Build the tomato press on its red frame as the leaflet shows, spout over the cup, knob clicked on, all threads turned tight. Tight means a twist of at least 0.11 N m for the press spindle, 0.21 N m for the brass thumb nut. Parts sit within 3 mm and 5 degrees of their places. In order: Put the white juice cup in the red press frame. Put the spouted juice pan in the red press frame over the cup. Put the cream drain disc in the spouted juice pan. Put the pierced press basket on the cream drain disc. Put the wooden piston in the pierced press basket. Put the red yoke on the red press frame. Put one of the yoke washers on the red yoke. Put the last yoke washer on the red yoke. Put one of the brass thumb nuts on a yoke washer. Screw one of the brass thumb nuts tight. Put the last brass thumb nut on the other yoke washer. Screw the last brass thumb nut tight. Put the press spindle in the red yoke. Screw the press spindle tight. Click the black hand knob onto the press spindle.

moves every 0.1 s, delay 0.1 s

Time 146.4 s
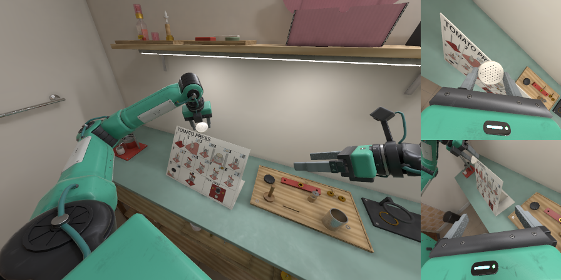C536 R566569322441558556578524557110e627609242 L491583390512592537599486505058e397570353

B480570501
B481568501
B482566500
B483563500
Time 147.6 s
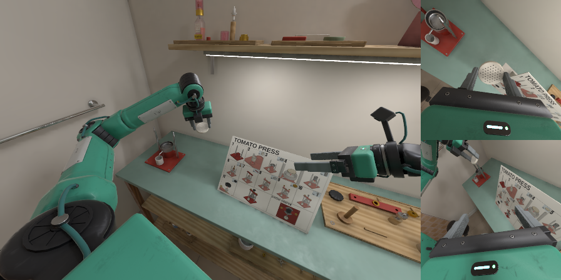C536 R566569322441558556578525557110e629609241 L491583390512592537599486505058e400570352

B495520500
B496514500
B498507500
hold
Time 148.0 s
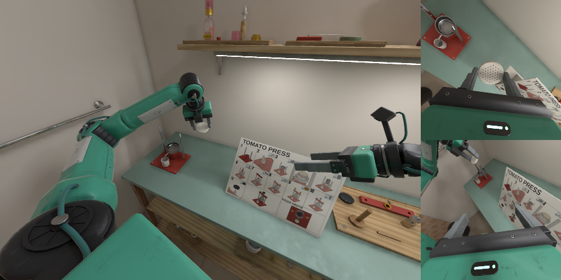C536 R567569322441558556578524557110e631609240 L491583390512592537599486505058e402570352

hold
hold
hold
hold
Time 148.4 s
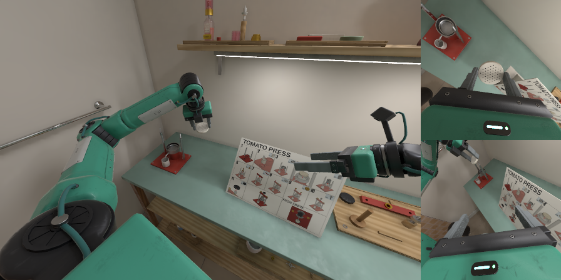C536 R566569322441558556578525557110e630609241 L491583390511592537599486504058e400570352

hold
hold
hold
L493499500501502501500
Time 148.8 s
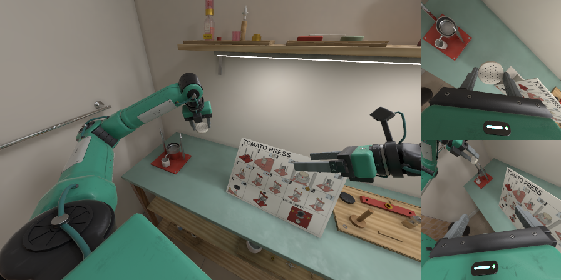C536 R566569322441558556578524557110e630609241 L491583390512592537599486505058e401570352

L483499503501504503500
L468500506501506505500
L457501509502508508500
L449503512502510509500
